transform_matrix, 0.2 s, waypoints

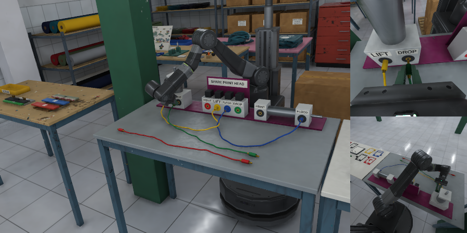R 405 -368 60, -76 0 -65, 0 100 0, 14. Base. Camera 1736 579 684, -75 -53 -40, -54 83 -11
matrix: -0.646 0.004 -0.763 0.405 0.000 1.000 0.005 -0.368 0.763 0.003 -0.646 0.060; gripper: 0.014
base: 0.000 0.000 0.000

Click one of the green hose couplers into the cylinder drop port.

matrix: -0.646 0.004 -0.764 0.396 0.001 1.000 0.005 -0.368 0.764 0.003 -0.646 0.060; gripper: 0.000
